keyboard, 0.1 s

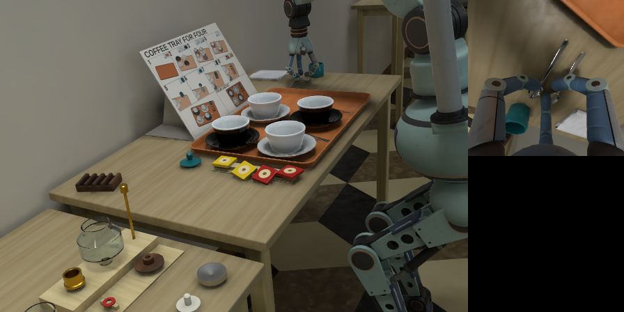R 197 508 1766, 1 100 1, -87 1 49, 21, tips 0 -18 133, 16 9 132, -16 9 133. Base. Camera 1305, -4 41 91, 99 11 0

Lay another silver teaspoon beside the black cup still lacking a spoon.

> f7
